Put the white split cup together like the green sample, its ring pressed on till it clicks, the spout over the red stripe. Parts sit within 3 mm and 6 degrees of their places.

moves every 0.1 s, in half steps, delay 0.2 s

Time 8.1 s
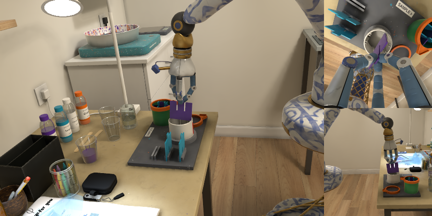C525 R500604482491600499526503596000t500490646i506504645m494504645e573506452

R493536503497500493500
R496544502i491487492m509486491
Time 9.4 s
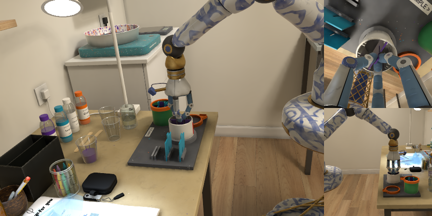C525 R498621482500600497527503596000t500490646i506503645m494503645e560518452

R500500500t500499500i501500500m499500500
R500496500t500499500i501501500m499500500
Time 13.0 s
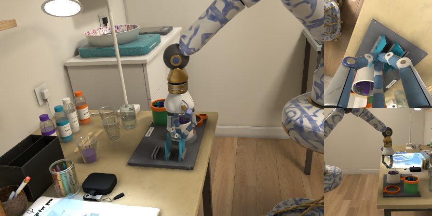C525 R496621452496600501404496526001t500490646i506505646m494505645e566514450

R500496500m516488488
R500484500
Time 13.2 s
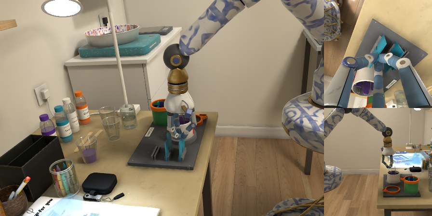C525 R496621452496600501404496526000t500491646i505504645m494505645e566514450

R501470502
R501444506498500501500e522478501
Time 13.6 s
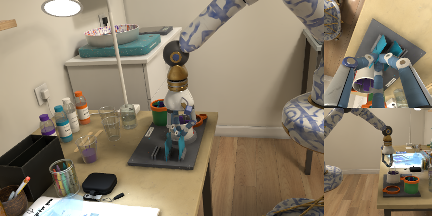C525 R496616453496600501404496526000t500491646i505504645m494504645e568511450

R507418563492500497500
R510440577491498495500
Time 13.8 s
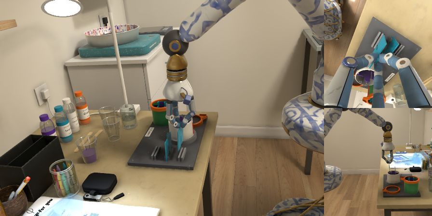C525 R496607455496600500404496526000t500491646i505504645m494504645e572507453

R511468579491498495500
R509494580491500495500
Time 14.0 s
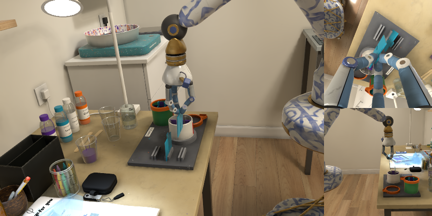C525 R497600461496600497404497527000t500491646i505504645m494504645e573505455

R510508577491500495500
R508512558492500497500
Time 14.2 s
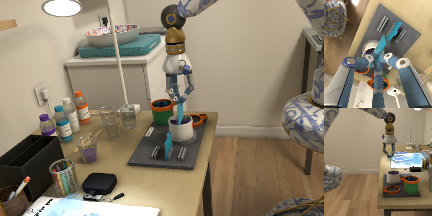C525 R499596471498600493403500526000t500491646i505504645m494504645e573505463

R506510537
R504504518
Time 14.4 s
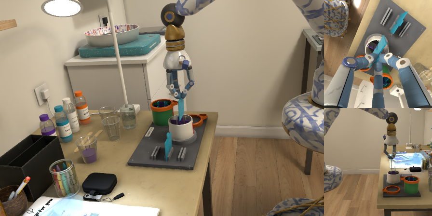C525 R499597478500600490403502526000t500491646i505504645m494504645e572505465

hold
hold
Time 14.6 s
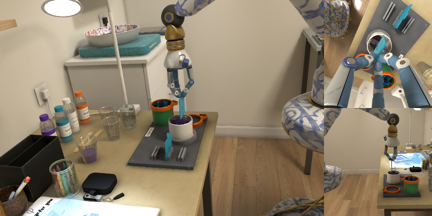C525 R500598482500599488403503526000t500491646i505504645m494504645e571506467

hold
R501512497
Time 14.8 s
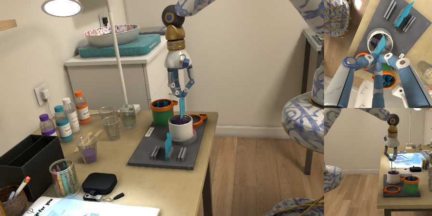C525 R500598483500599488403503526000t500491646i505504645m494504645e571506467

R503522496499500498500
R502520499
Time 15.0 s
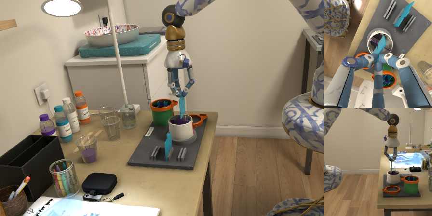C525 R500599482500599488403503526000t500491646i505504645m494504645e571506467

R501514502
R503508505
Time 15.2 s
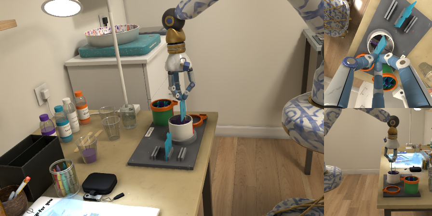C525 R501602482501599488403504526000t500491646i505504645m494504645e570507467

R501504506
R499508498510500498500
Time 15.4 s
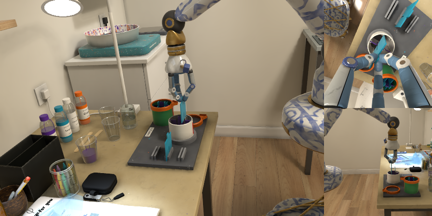C525 R501603483501599488403504525000t500491646i505504645m494504645e570507468

R498516486518500496500
R497526484516500497500
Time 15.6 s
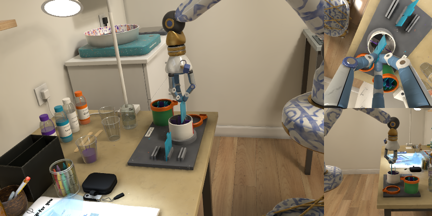C525 R501603483501599489403504526000t500491646i505504645m494504645e570507468

R498534492510500498500
R500538496
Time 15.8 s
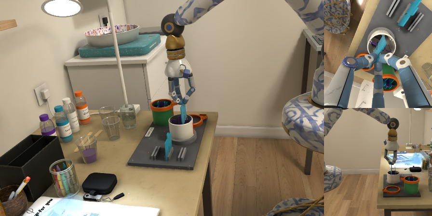C525 R500605481503600496403504526000t500491646i505504645m494504645e569508465

R499536498
R500530500
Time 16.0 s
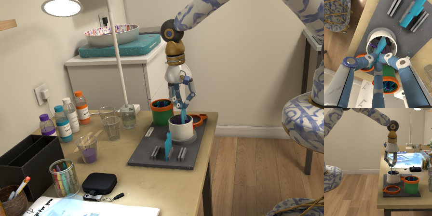C525 R500611481504600499404504526000t500491646i505504645m494504645e567510463

R500520500
R502510499
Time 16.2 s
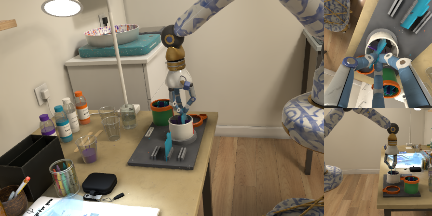C525 R500614481504600499404504526000t500491646i505504645m494504645e565511463

hold
hold
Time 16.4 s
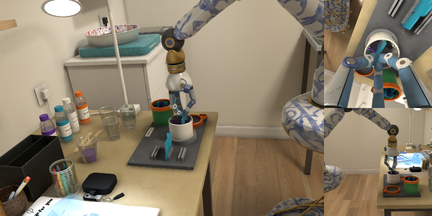C525 R500615481504600499403504526000t500491646i505504645m494504645e565512463

hold
R500500500t500508496i490494494m509494494
Rt500499500i499500500m501500500
R500492500i501500500m499500500
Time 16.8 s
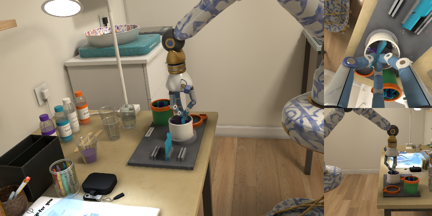C525 R500616481504600499404504526000t500491646i505504645m494504645e565512463

R499480498t500499500i501501500m499501500
R494474492t500499499i502501499m498501499
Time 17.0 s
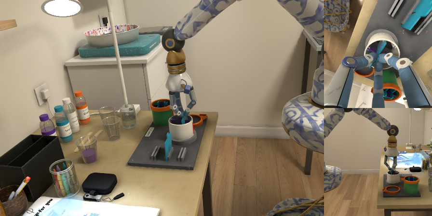C525 R500615481504600499404504526002t500489647i506505646m493505646e565512463

R488476479501500502500t500498499i502501499m498501499
R473486453501500506500t500495499i506502500m495502500
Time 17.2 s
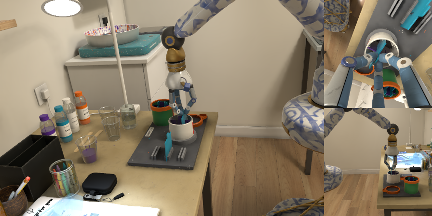C525 R500612480504600499404504526004t500488647i507506646m492506645e566511462

R461498428501500506500t500495500i506502501m495502501
R453506414503500507500m495502502
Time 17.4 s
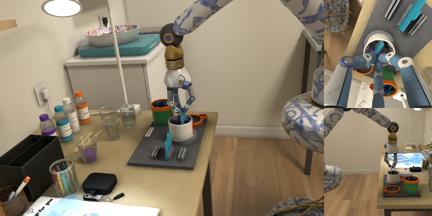C525 R497610475501600499403502526008t500486646i509506645m491506645e566511460

R449506411503500507500t500499501i503501501
R460504430502500508500
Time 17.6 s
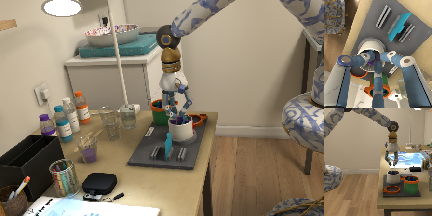C525 R492611466499600500403499526015t500483646i513508646m488508646e564513456

R477504456
R491502480m499500500
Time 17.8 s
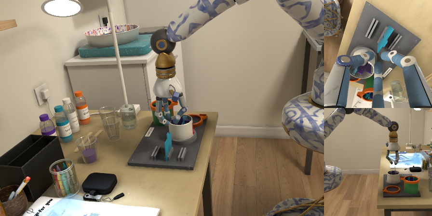C525 R488611459497600501404497526016t500483646i513508646m486508646e563515454

hold
hold
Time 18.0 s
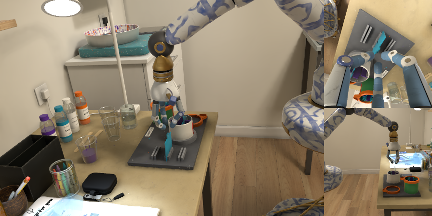C525 R486612455496600501404496526016t500483647i514508647m486508647e562516451

R500498500
R500502500
R499516503
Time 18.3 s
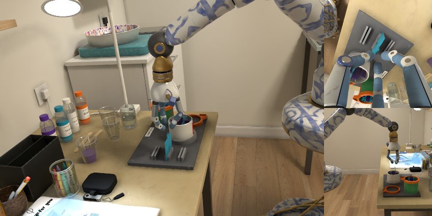C525 R486612455496600501404496526017t500483647i514508647m486508647e562516451

R497532504t500503500i498499500m502499500
R497538504t500505500i496498500m504498500e488518493
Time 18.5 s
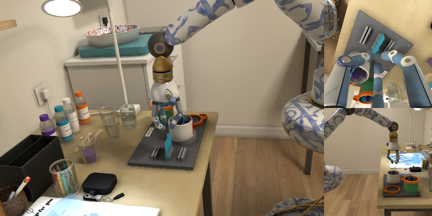C525 R486612455496600501404495526017t500483647i514508647m486508647e562517451

R498534501t500505500
R500522500t500505500i496497500m504497500
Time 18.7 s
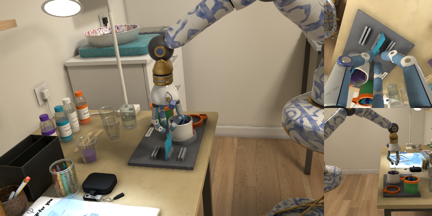C525 R485617455496600501404496526015t500484647i513508647m486508647e560519450

R501510502t500505500i496497500m504497500
Rt500505500i495497500m504497500
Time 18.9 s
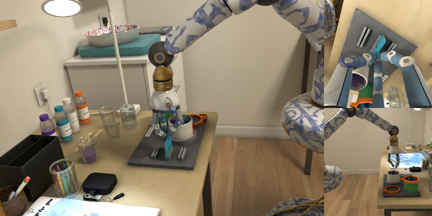C525 R485619455496600501404496526010t500487647i511507647m488507647e560520450

R500500500t500502499i498499499m502499499
Rt500508495i491494494m509495494
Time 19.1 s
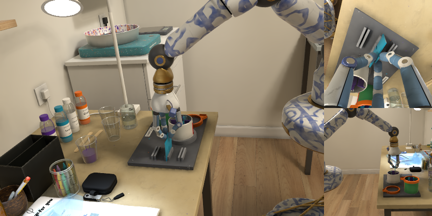C525 R485621455496600501404496526006t500489647i510506647m490506647e559520450

Rt500514491i484489488m516490488
Rt500518489i481487485m519487485
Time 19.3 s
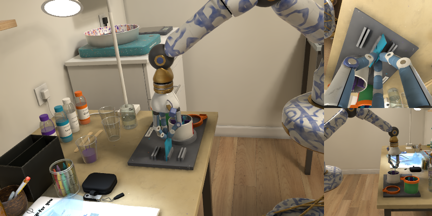C525 R485621455496600501404496526004t500490647i508506647m491506647e559520450

Rm517488487
R500496500m516488488
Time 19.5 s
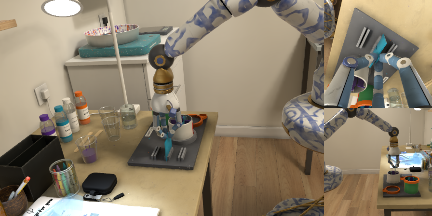C525 R485621455496600501404496526000t500491646i506505646m494505645e559520450

R500484500i483487487
R501464502
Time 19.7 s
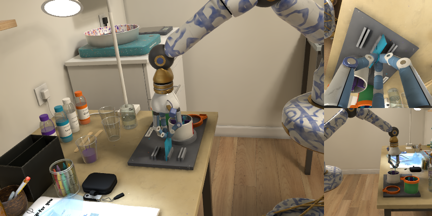C525 R485621455496600501404496526000t500491646i506505645m494505645e559520450

R503436512
R507414523497500499500
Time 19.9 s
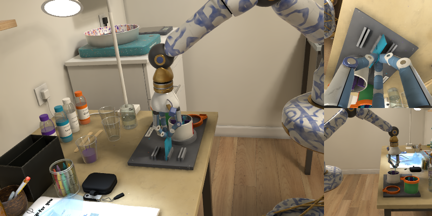C525 R485619455496600501404496526000t500491646i506505645m494505645e560520450

R512412545492500497500i484487487m515487488
R516426563491500495500
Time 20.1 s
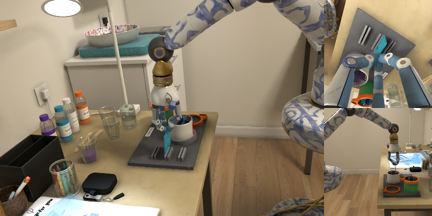C525 R486610457496600501404495526000t500491646i506505645m494505645e563515452

R520454570491500495500
R521482572491500495500
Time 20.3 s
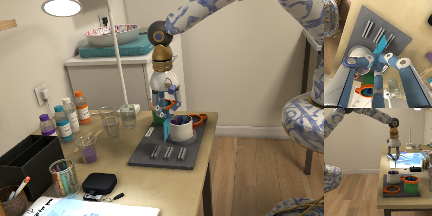C525 R487601463497600498404497526000t500491646i506505645m494505645e566511457

R521500572491500495500
R519506568492500497500i485486487m514487489
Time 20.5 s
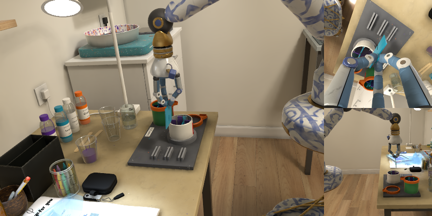C525 R490597470498600494404500526000t500491646i506505645m494505645e567510462

R515506550493500499500
R511504532
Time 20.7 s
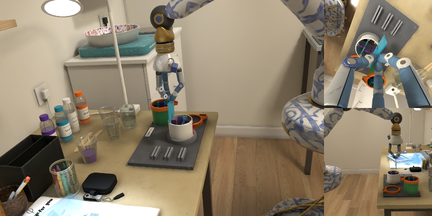C525 R492597478499600491404502526000t500491646i506505645m494505645e567510466

R505502515499500498500
hold
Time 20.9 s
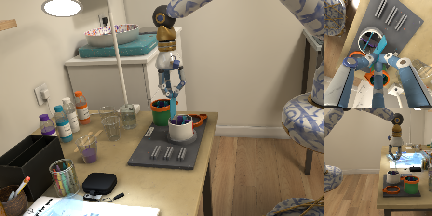C525 R493598483500599488404503526000t500491646i506504645m494504645e567510469

hold
R502512499497500499500
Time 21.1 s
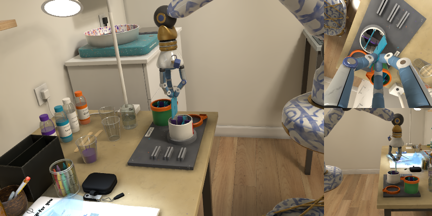C525 R494598484500599488404503526000t500491646i506504645m494504645e567510469

R504524498495502498500
R503522501i485485488m513486490
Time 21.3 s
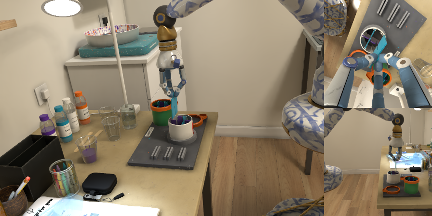C525 R494598484500599488404504526000t500491646i506504645m494504645e566510469

R502512504
R503506505
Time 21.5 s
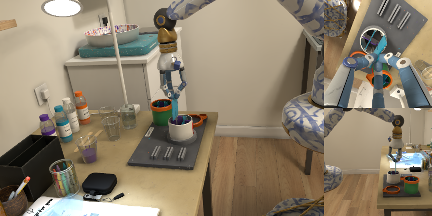C525 R494601484501599486404505527000t500491646i506504645m494504645e566511469

R502504508
R499508498510500498500
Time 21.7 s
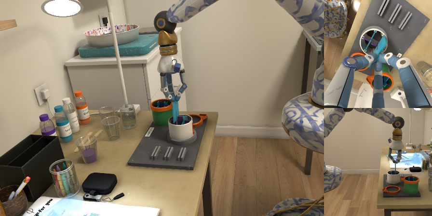C525 R494603484501599486404505527000t500491646i506504645m494504645e565511470

R496514486518500496500
R497526484516500497500
